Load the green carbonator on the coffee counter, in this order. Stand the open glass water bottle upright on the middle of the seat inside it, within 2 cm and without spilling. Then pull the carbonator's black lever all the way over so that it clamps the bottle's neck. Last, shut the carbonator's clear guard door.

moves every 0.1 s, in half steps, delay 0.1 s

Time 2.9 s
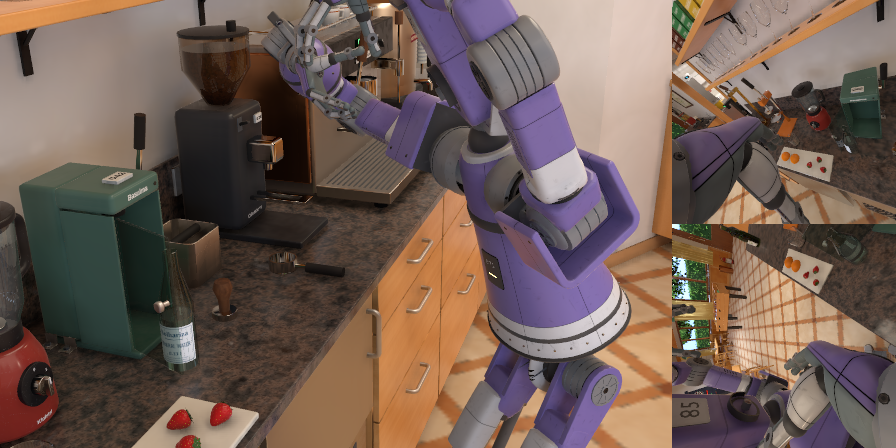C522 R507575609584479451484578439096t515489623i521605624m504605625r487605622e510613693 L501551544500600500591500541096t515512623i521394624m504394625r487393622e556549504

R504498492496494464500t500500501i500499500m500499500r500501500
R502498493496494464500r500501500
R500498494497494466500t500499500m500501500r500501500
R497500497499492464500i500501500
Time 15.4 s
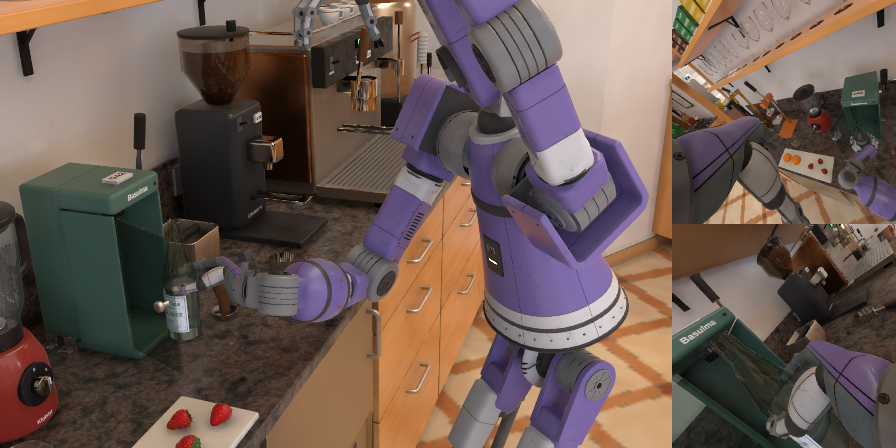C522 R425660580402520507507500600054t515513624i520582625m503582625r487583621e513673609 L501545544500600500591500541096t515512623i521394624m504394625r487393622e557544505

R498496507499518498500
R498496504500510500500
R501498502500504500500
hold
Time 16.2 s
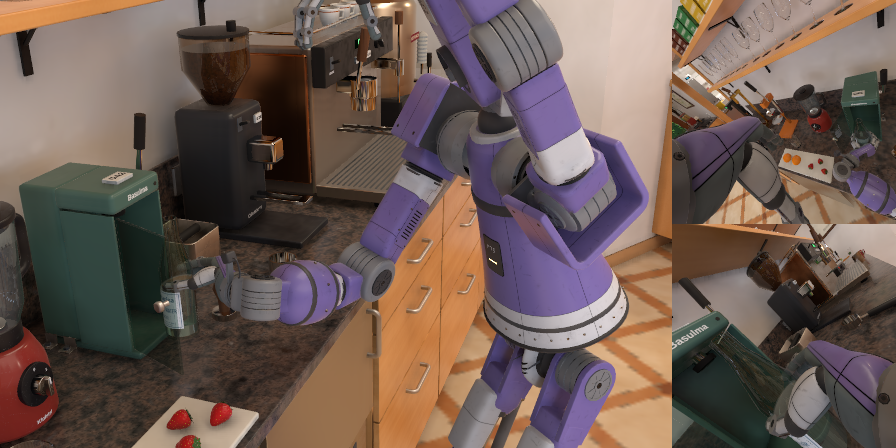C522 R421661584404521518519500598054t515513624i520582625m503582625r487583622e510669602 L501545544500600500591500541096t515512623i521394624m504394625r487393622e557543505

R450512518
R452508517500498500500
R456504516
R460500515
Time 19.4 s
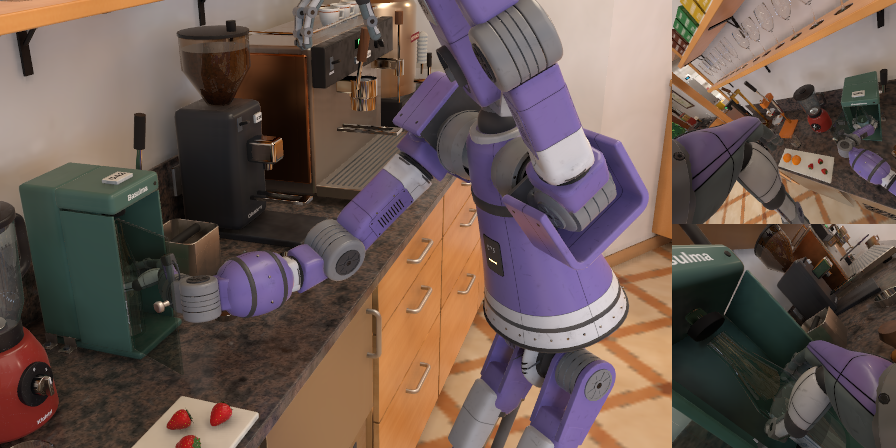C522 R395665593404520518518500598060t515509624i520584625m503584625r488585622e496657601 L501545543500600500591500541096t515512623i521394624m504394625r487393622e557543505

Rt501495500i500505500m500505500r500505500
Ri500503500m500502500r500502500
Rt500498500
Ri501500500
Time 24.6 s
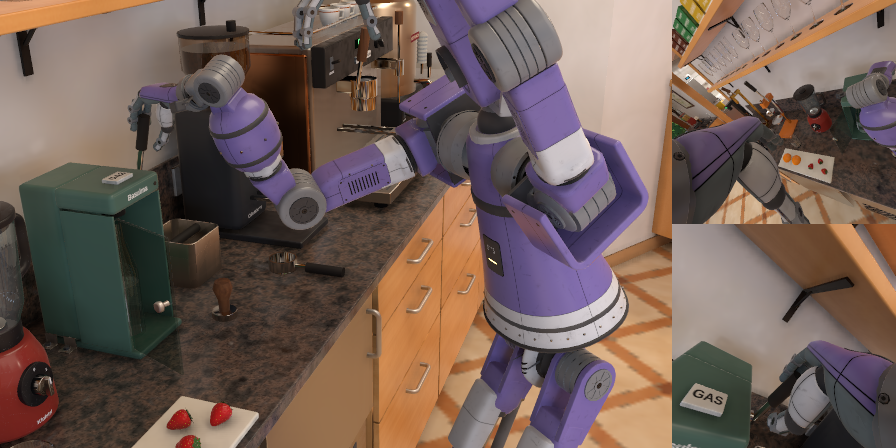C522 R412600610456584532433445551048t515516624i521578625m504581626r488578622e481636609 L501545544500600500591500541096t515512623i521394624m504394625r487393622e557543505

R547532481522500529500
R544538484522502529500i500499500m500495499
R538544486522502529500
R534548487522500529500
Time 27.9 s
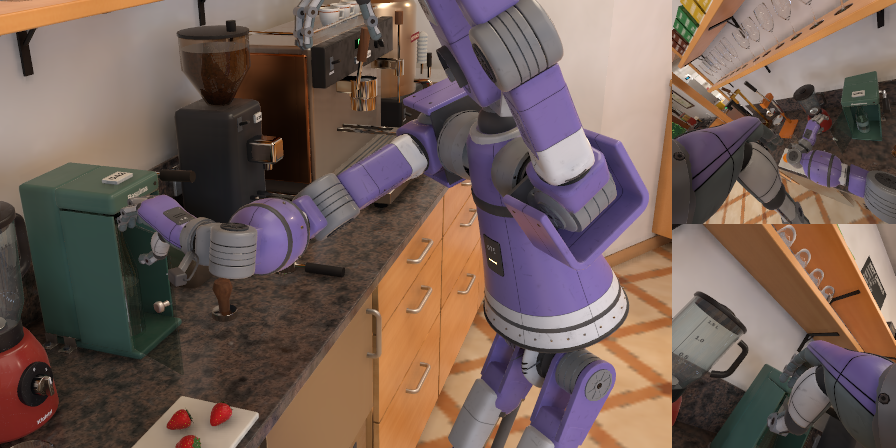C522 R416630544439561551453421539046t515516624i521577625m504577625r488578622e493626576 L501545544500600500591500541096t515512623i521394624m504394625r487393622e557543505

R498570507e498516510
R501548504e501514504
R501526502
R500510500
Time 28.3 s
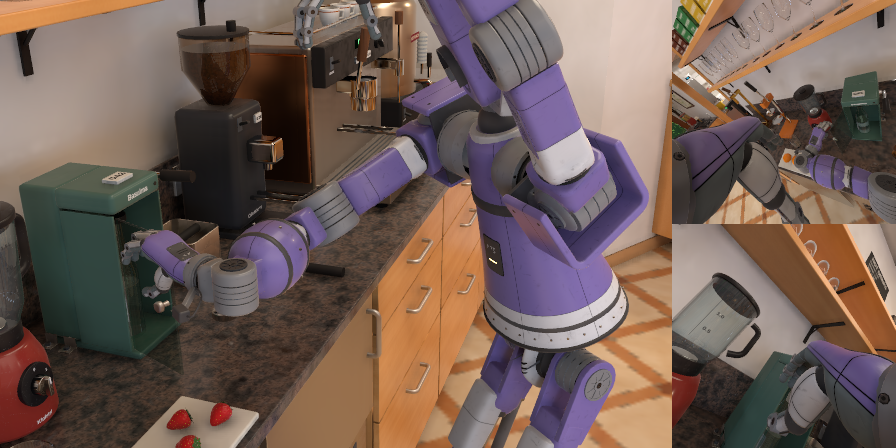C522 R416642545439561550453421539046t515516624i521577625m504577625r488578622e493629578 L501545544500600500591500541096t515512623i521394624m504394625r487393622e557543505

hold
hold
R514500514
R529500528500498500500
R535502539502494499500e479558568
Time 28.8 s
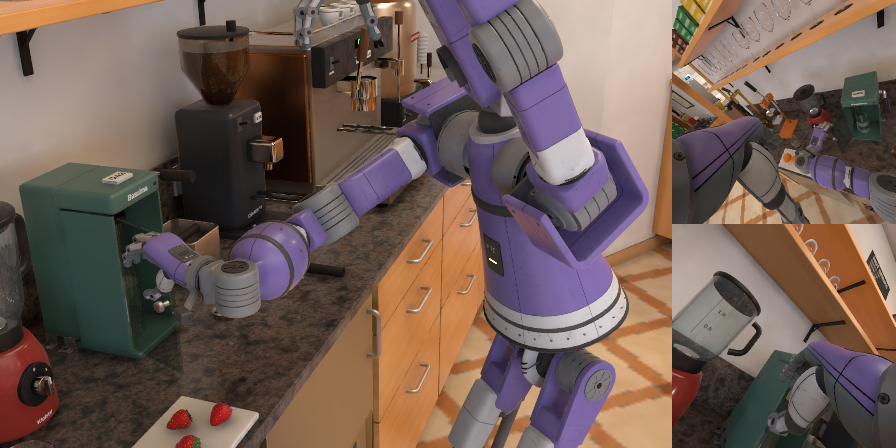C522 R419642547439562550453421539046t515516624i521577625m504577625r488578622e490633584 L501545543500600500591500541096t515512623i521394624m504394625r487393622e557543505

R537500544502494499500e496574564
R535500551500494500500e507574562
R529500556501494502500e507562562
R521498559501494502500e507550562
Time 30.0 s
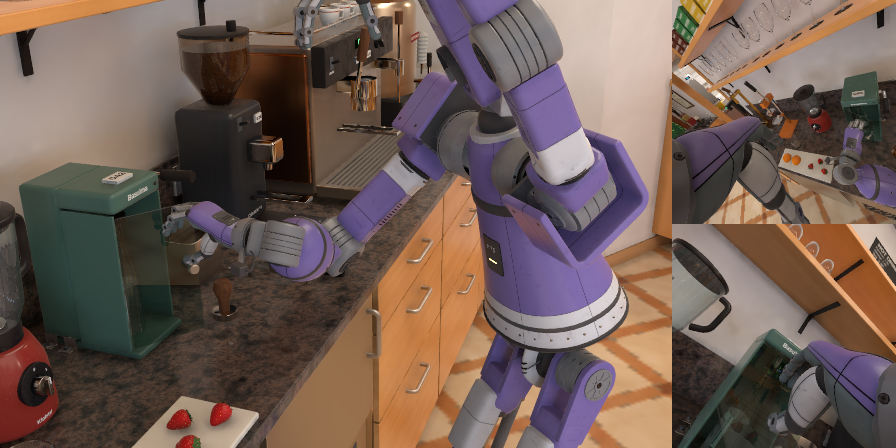C522 R426642579432562540447421532046t515516624i521577625m504577625r488578622e497662617 L501545544500600500591500541096t515512623i521394624m504394625r487393622e557543505

R479500528500496500500e516516513
R481500524500496500500e510508515
R481502521500496500500
R480500517500496500500
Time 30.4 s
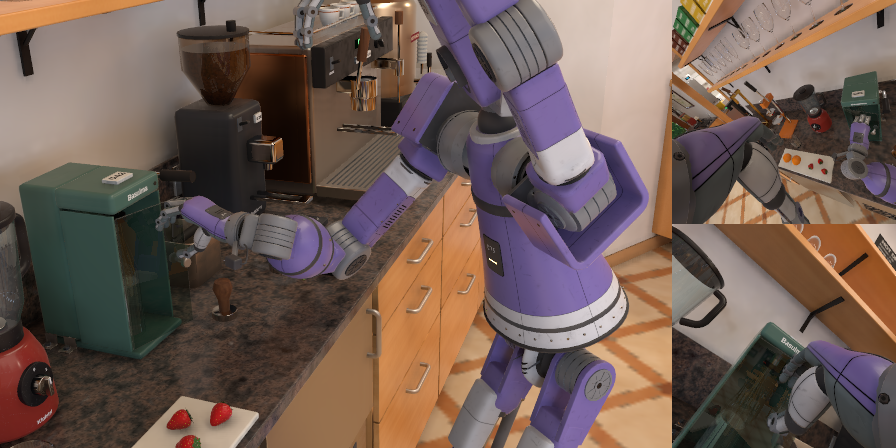C522 R421641586431562538446421530046t515516624i521577625m504577625r488578622e500665621 L501545544500600500591500541096t515512623i521394624m504394625r487393622e557543505

R480500514
R483500511500496500500
R485500510
R491500508
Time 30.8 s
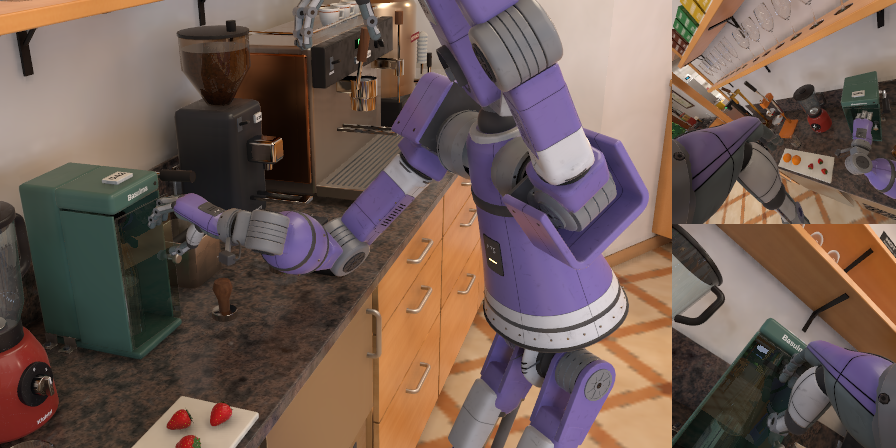C522 R418642589430562536445421528046t515516624i521577625m504577625r488578622e499665623 L501545543500600500591500541096t515512623i521394624m504394625r487393622e557543505

hold
hold
R519504492501500504500t500498500i500503500m500502500r500502500
R542510485502500506500t500497500m500503500
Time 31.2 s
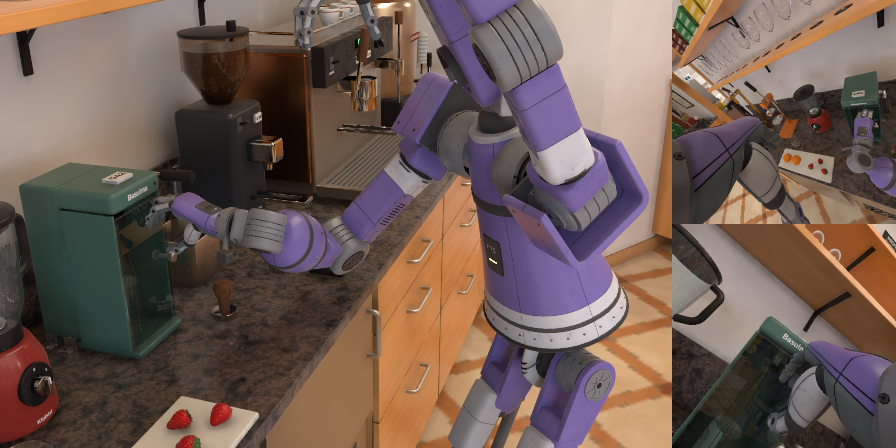C522 R417641589430561536445421528046t515516624i521577625m504577625r488578622e499665624 L501545543500600500591500541096t515512623i521394624m504394625r487393622e557543505

R564514477502500509500t500494500i500507500m500506500r500506500
R579518470505500512500t500498500i500502500m500502500r500502500
R581518469505500512500t500493500i500506500m500506500r500506500
R572516474503500510500t500498500i500502500m500502500r500502500
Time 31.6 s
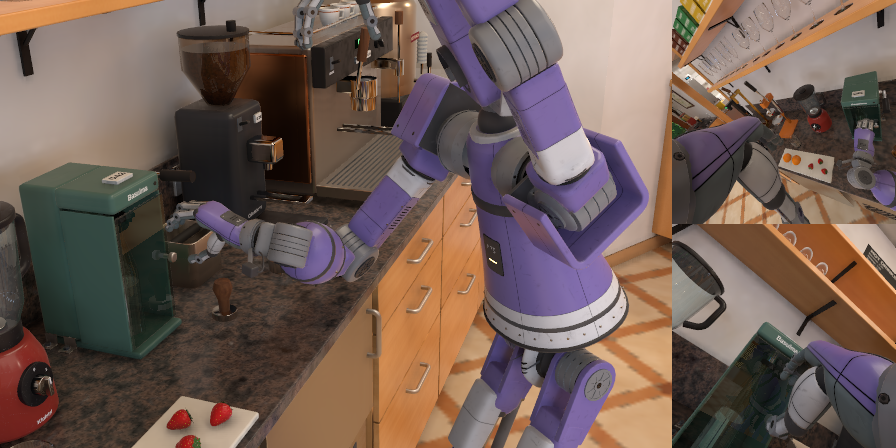C522 R429644585426556537451417526055t515512624i521582625m504582625r488583622e505669624 L501545544500600500591500541096t515512623i521394624m504394625r487393622e557543505

R556512479504500507500t500493500i500507500m500507500r500507500
R535508486502500506500
R518506493
R506502498
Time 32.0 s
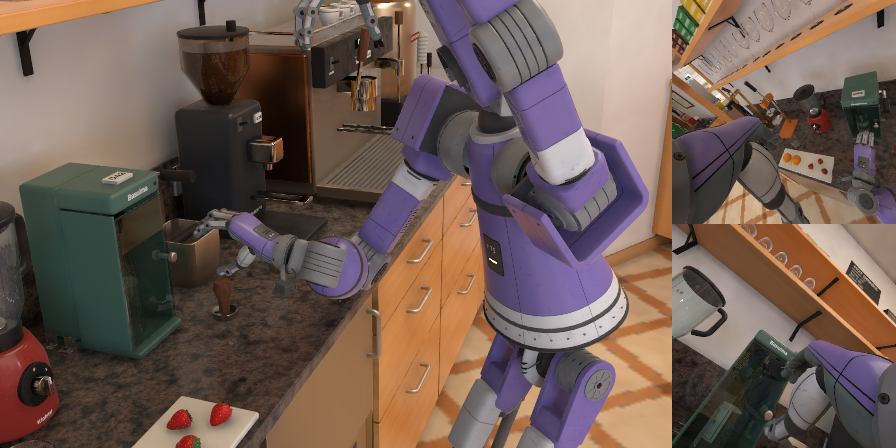C522 R442647580422550538456413524068t515505624i521589625m504588625r488589622e511673623 L501545544500600500591500541096t515512623i521394624m504394625r487393622e557543505

hold
hold
hold
hold
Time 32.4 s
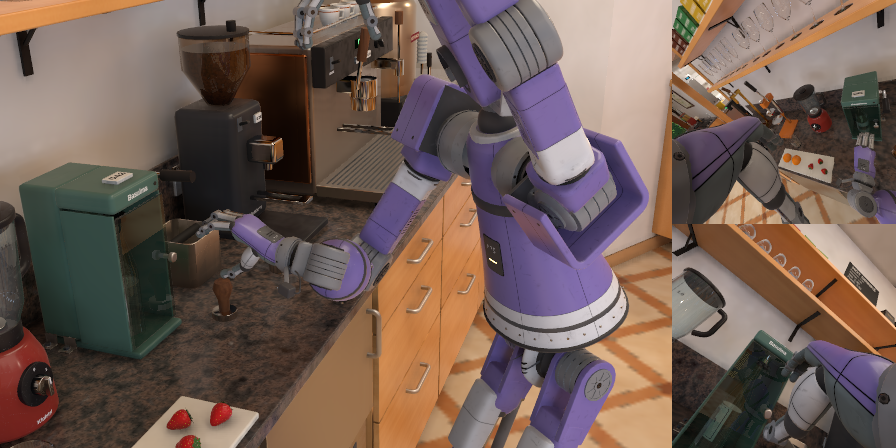C522 R442647580422550538456413524069t515505624i521589625m504589625r488590622e511673622 L501545544500600500591500541096t515512623i521394624m504394625r487393622e557543505

hold
hold
hold
hold
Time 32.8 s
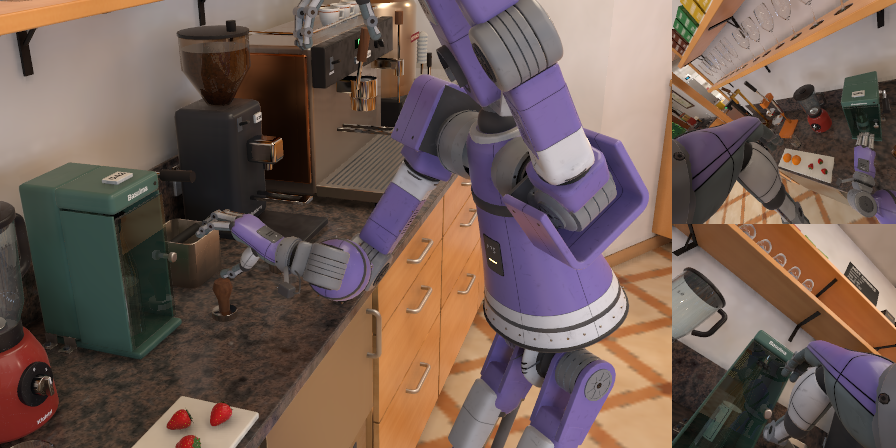C522 R442647580422550538456413524069t515505624i521589625m504589625r488590622e511673622 L501545544500600500591500541096t515512623i521394624m504394625r487393622e557543505

done
